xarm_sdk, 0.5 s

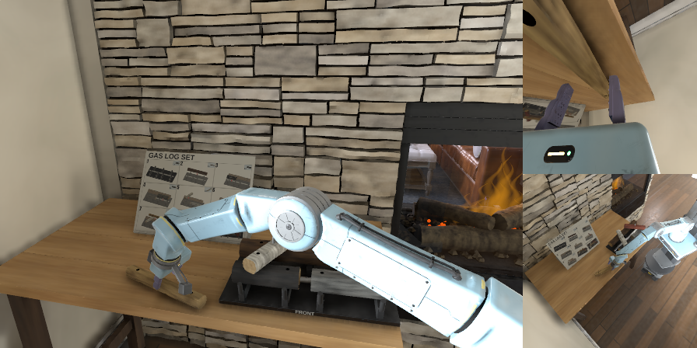R 835 35 53, 41 2 -91, -3 100 0, 57. Base. Camera 189 520 615, 52 -78 -33, -84 -55 -2
arm.set_servo_cartesian([835.0, 34.9, 52.7, 179.8, 23.9, -178.2])
arm.set_gripper_position(675)
base.move(0.0, 0.0, 0.0)

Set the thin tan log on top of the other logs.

arm.set_servo_cartesian([862.8, 21.8, 19.3, 180.0, 24.3, -178.1])
arm.set_gripper_position(203)
base.move(-0.2, -0.1, 0.0)
